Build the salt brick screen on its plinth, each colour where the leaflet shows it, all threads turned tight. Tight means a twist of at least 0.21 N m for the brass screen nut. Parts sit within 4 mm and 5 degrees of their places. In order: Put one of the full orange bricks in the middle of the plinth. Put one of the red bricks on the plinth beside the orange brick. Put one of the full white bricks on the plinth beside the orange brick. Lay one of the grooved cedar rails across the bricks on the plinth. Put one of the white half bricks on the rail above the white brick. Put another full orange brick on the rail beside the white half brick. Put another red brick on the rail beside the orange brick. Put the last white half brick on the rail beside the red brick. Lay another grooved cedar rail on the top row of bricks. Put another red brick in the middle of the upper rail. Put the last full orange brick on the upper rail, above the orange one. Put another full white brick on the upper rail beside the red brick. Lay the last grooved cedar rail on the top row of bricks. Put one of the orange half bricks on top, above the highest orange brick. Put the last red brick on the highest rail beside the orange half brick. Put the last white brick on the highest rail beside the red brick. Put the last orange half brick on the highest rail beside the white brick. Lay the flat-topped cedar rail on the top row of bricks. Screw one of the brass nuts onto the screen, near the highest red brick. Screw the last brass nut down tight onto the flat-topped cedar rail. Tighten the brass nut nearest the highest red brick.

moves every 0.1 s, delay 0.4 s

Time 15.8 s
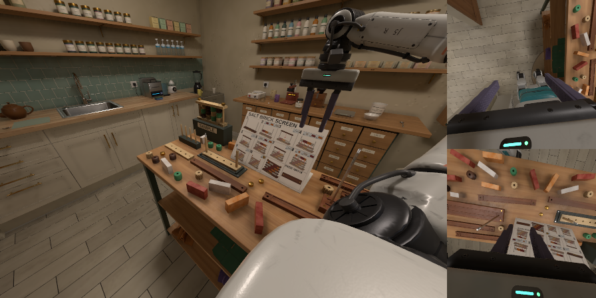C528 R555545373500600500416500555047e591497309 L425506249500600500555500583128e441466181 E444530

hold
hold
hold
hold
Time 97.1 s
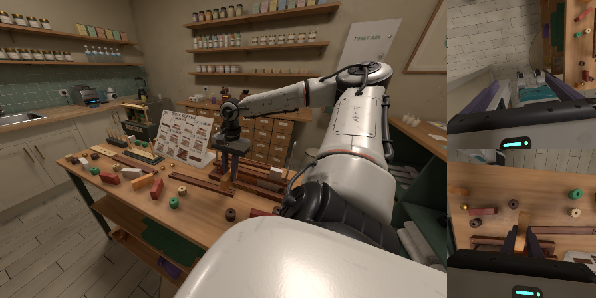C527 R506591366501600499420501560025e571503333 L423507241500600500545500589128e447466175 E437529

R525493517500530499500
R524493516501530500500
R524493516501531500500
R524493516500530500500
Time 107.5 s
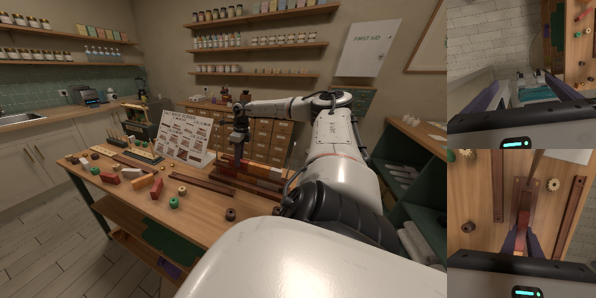C527 R515599399500600499545500589025e565520345 L423507241500600500545500589128e447466175 E437529

R500487500
R500475500500499500500
R504469500500493500500
R509470500500485500500
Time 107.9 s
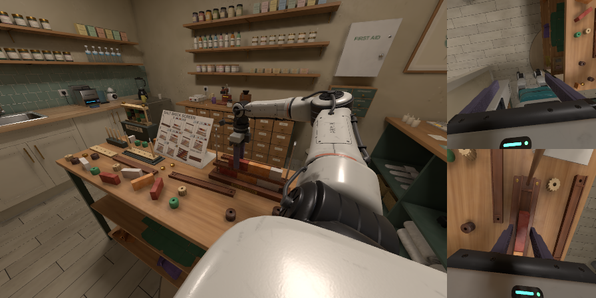C527 R515599399500600499545501589047e565520345 L423507241500600500545500589128e447466175 E437529

R513480501500477500500
R516493501499471499500
R518499501499469499500
R518500501500468500500
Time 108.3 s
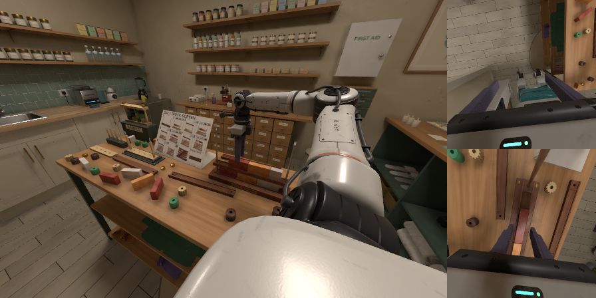C527 R517588399500600500535500594047e566516343 L423507241500600500545500589128e447466175 E437529

R518500501500468500500
R518500500500469500500
R517500500500469500500
R517499501500468500500
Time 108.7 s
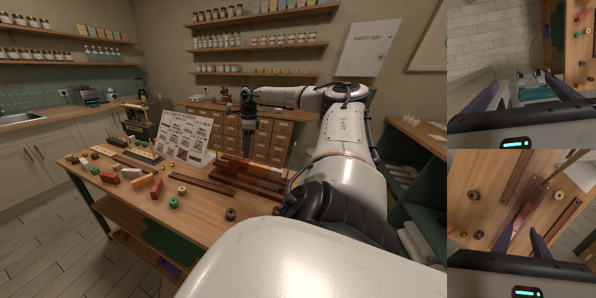C527 R524586400500600499490501600047e569515340 L423507241500600500545500589128e447466175 E437529

R518499501500468499500
R518499501500469499500
R517499501500470500500
R516500501500471500500
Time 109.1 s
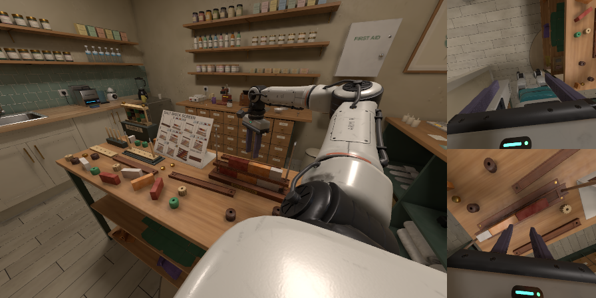C527 R532586400500600499445500584047e573514337 L423507241500600500545500589128e447466175 E437529

R513500501500476500500
R510500501500482499500
R506500500500490499500
hold
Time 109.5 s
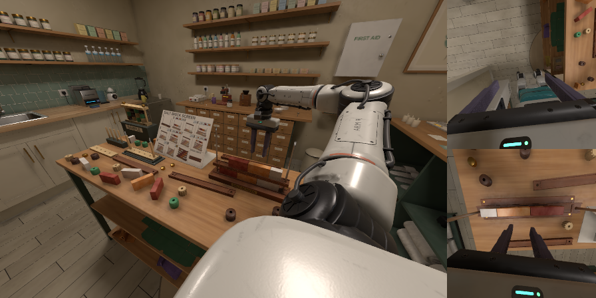C527 R539585401500600500414500551047e576514335 L423507241500600500545500589128e447466175 E437529

hold
hold
B501500500
B504500500
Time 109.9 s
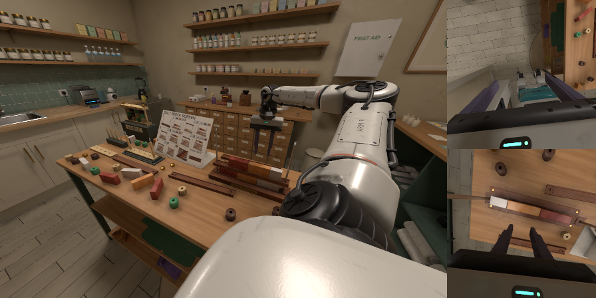C527 R542585401500600500407500536047e577514334 L423507241500600500545500589128e447466175 E437529

B509500500
B514500500
B519500500
B524500500
B528500500
B532500500
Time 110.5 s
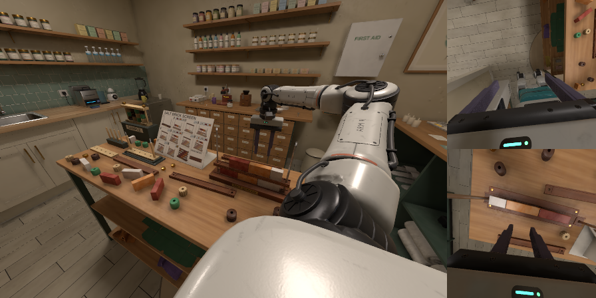C527 R542585401500600500407500536047e577514335 L423507241500600500545500589128e446466175 E437529

B536500501
B540500501
B544500500
B548500500
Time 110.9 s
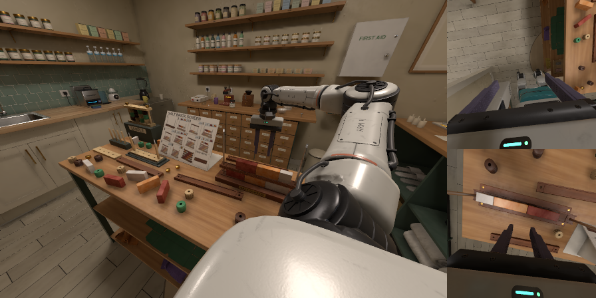C527 R542585401500600500407500536047e577514334 L423507241500600500545500589128e447466175 E437529

B552500500
B555500501
B558500501
B560500500
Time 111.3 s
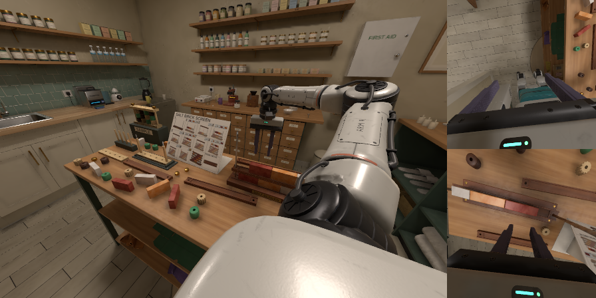C527 R542585401500600500407500536047e577514334 L423507241500600500545500589128e446466175 E437529

B563500500
B566500500
B568500501
B570500501
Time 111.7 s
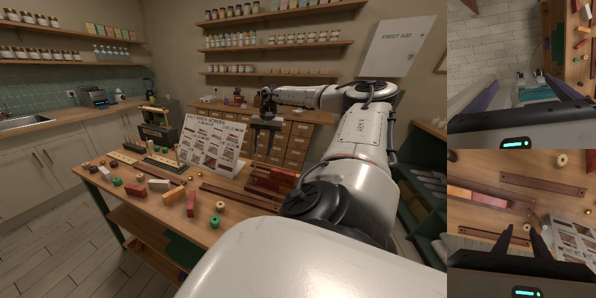C527 R542585401500600500407500536047e577514334 L423507241500600500545500589128e447466175 E437529

B571500501
B573500500
B574500500
B574500500
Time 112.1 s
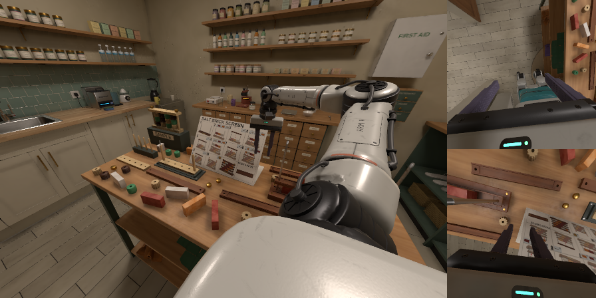C527 R542585401500600500407500536047e573514336 L423507241500600500545500589128e443466177 E437529

B574500501
B574500501
B574500501
B574500500
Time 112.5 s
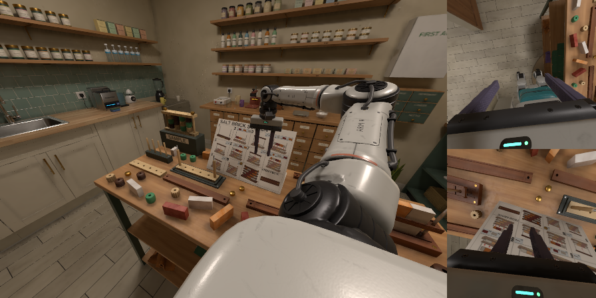C527 R542585401500600500407500536047e573514336 L423507241500600500545500589128e443466177 E437529

B573500500
B572500501
B571500501
B569500500
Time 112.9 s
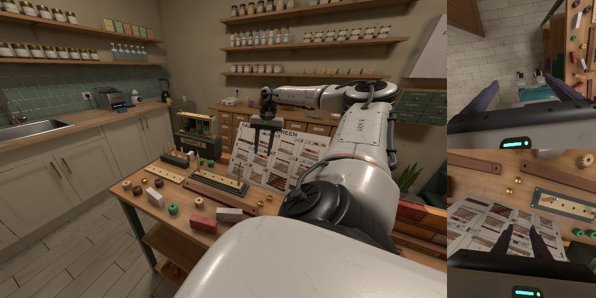C527 R542585401500600500407501536047e577514334 L423507241500600500545500589128e447466175 E437529

B566500500
B564500501
B562500501
B559500500
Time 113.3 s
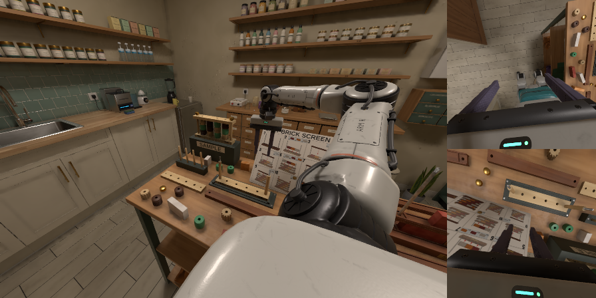C527 R542585401500600500407501536047e574514336 L423507241500600500545500589128e443466177 E437529

B556500500
B553500500
B549500501
B545500501
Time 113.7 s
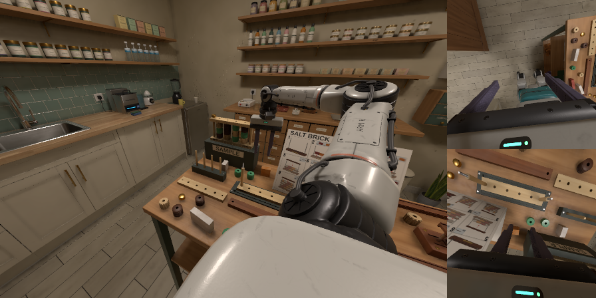C527 R542585401500600499407501536047e577514334 L423507241500600500545500589128e447466175 E437529

B542500500
B538500500
B533500500
B529500500
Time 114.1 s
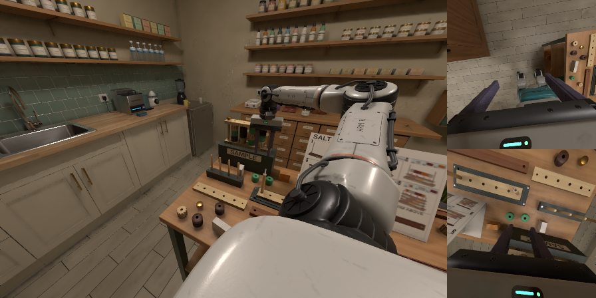C527 R542585401500600499407501536047e577514334 L423507241500600500545500589128e447466175 E437529

B525500500
B520500500
B515500500
B511500500
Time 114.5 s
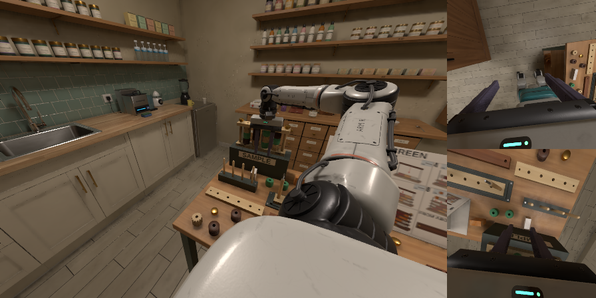C527 R542585401500600500407501536047e577514334 L423507241500600500545500589128e447466175 E437529

B506500500
hold
hold
R504510500
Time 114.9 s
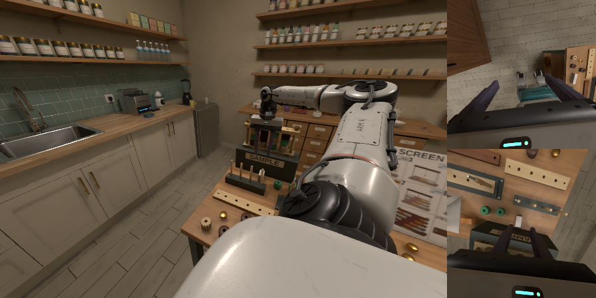C527 R542585401500600499407501536047e576514335 L423507241500600500545500589128e446466175 E437529

R507522501
R509531502500501500500
R510534501
R509531501500501500500
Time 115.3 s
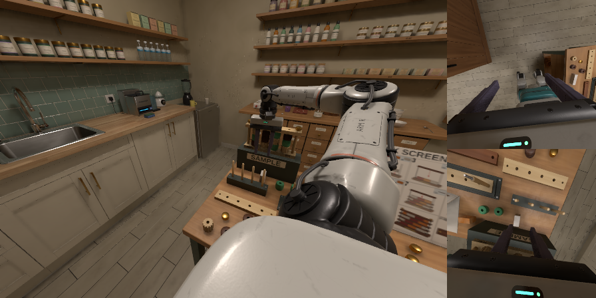C527 R542586401500600500407500536047e577514334 L423507241500600500545500589128e446466175 E437529

R507524501
R505513501
R502504500
hold
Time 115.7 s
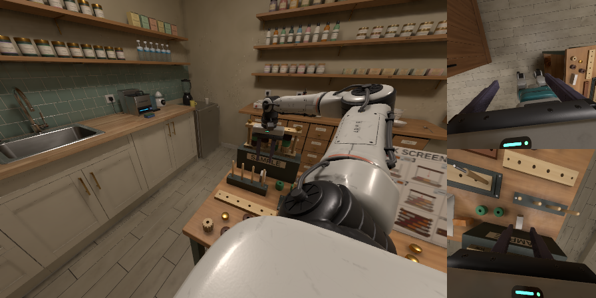C527 R547599401500600499407501537047e577517335 L423507241500600500545500589128e447466175 E437529

hold
R500511500
R500523500
R499530500
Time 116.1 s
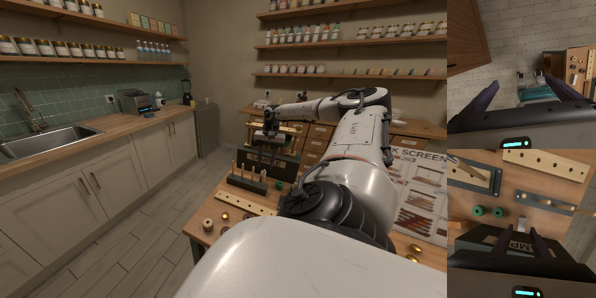C527 R548604401500600499407500537047e577517335 L423507241500600500545500589128e447466175 E437529

R499531500
R500527500
R500520500
R501510500
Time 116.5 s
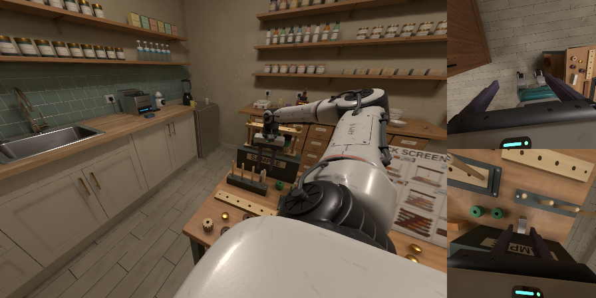C527 R548611401500600499407501537047e576520337 L423507241500600500545500589128e447466175 E437529

R500503500
hold
R500500500500500500460
R500500500500500500460
